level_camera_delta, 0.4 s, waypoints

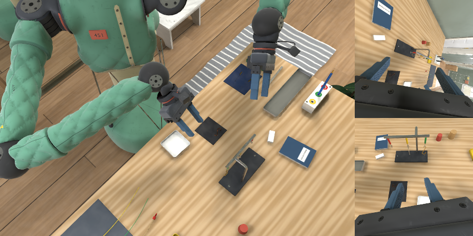R -5 824 433, 53 75 -39, -51 -8 -86, 50. L 198 762 504, -10 64 -76, -46 -71 -54, 110. Camera 974, -6 87 49, 100 7 0

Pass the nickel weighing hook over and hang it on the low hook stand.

R494496504501501502500 L500500500
